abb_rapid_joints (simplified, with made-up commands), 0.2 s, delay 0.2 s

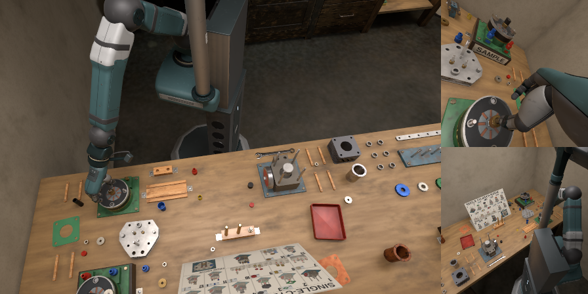R joints -79 41 103 -3 -4, 168 603 124, 5 4 -100, 14 99 4, 25, tips 15 19 124, 15 73 126, 7 44 74. Torso joints 674. Base. Camera -323 785 1014, 15 -47 -87, -96 -30 -1
MoveAbsJ [-78.7,40.8,102.6,-2.9,-4.2], v10, fine, tool0;
g_MoveTo 24.7;
Set_thumb [15.2,18.9,124.5];
Set_index [15.1,73.5,125.7];
Set_middle [6.6,43.7,74.1];
Set_torso [674.2];
Set_base [0.0,0.0,0.0];

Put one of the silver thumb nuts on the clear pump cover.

MoveAbsJ [-80.8,51.3,80.1,10.0,-1.6], v500, fine, tool0;
g_MoveTo 25.2;
Set_thumb [15.4,18.7,124.5];
Set_index [15.1,73.8,125.7];
Set_middle [6.6,43.8,74.3];
